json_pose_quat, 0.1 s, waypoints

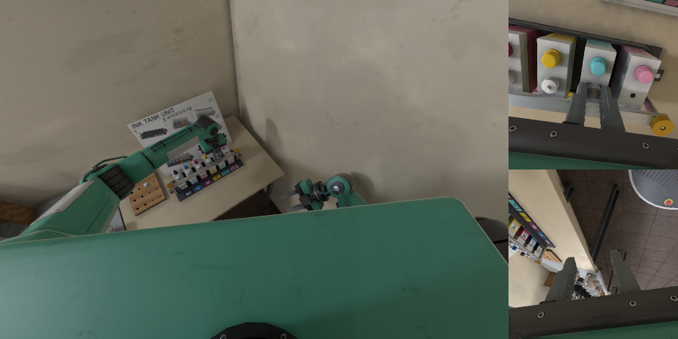R 316 -160 184, 4 67 -74, -82 -40 -41, 44. L 623 129 103, 0 0 -100, 47 -88 0, 16. Base. Head -6 61. Camera 120 -7 825, 49 -5 -87, -11 -99 0
{"right": {"position": [0.316, -0.160, 0.184], "rotation": [0.328, -0.823, 0.438, 0.149], "gripper": 0.044}, "left": {"position": [0.623, 0.129, 0.103], "rotation": [0.001, -0.970, -0.244, 0.002], "gripper": 0.016}, "base": [0.000, 0.000, 0.000], "head": [-0.106, 1.058]}

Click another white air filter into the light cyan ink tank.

{"right": {"position": [0.315, -0.160, 0.184], "rotation": [0.325, -0.825, 0.439, 0.148]}, "left": {"position": [0.622, 0.129, 0.098], "rotation": [-0.001, -0.971, -0.238, 0.001], "gripper": 0.000}, "head": [-0.088, 1.058]}
